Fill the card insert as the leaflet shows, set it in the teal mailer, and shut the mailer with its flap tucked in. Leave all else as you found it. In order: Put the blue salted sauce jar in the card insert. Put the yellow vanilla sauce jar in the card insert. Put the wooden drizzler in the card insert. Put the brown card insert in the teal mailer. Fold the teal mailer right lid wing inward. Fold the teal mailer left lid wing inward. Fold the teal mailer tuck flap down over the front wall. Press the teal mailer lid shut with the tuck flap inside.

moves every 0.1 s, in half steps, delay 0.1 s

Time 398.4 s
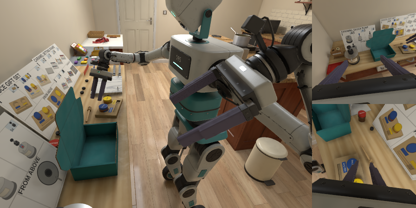C532 R413630460482587453407500536038e478592539 L512556323422563501497495600128e604577313

R481500473500464500496
R481504473499464501500
R481512473500466500500
R483526475501466501500
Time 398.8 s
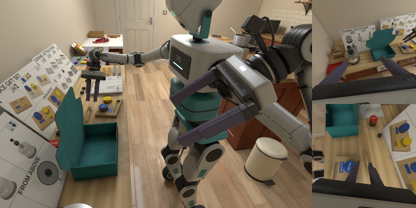C532 R410630455494586450401501512034e472591531 L512556323422563501497495600128e604577313

R483536475501468501500
R486534480501474501500
R490530487500480503500
R494518494499490501500
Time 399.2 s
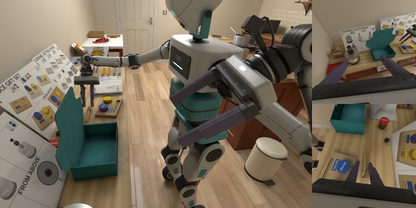C532 R406637449508587450401501486034e465591518 L512556323422563501497495600128e604577313

R497506497500498500500
hold
hold
R499514504
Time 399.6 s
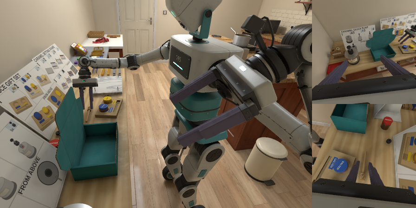C532 R405639448509586451401500483034e465591517 L512556323422563501497495600128e604577313

R497530506
R497536503501500501500
R497532503
R499520501
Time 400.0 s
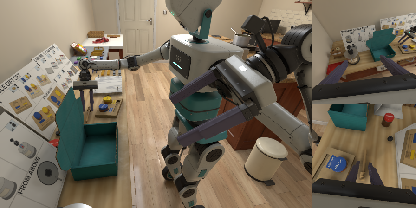C532 R405645449508587451401500483034e466593517 L512556323422563501497495600128e604577313

hold
R500500500
R500500500500500500466
hold
hold
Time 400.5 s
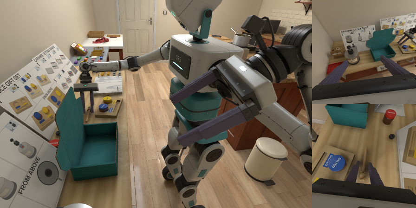C532 R405647449508587451401500483034e466593516 L512556323422563501497495600128e604577313

hold
hold
hold
hold
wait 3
